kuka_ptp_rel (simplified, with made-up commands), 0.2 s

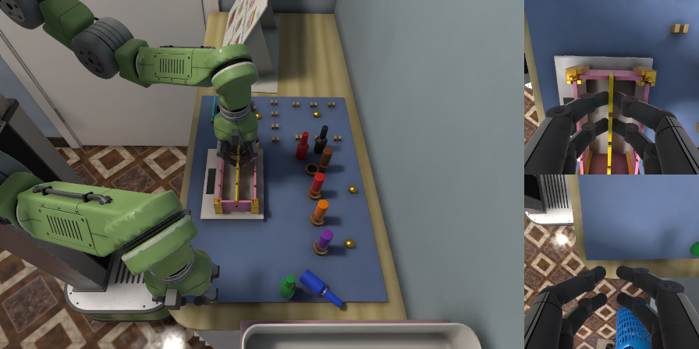R joints 20 -31 81 61 58 -145 37, 422 -321 998, 0 0 -100, 100 1 0, 11, tips 18 -14 147, 18 13 146, -18 14 146, -18 -14 146. L joints -26 -1 54 54 129 135 -25, 493 1 957, 1 1 -100, 100 0 1, 0, tips 19 5 145, 18 -8 146, -18 -8 146, -18 5 146. Torso joints 812. Base. Camera 531 -461 1570, 2 55 -83, 100 -1 2

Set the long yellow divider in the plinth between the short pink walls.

R: GRIP(11.3)
L: PTP_REL {A1 0.00, A2 0.19, A3 -1.35, A4 0.33, A5 1.01, A6 -1.48, A7 1.02}
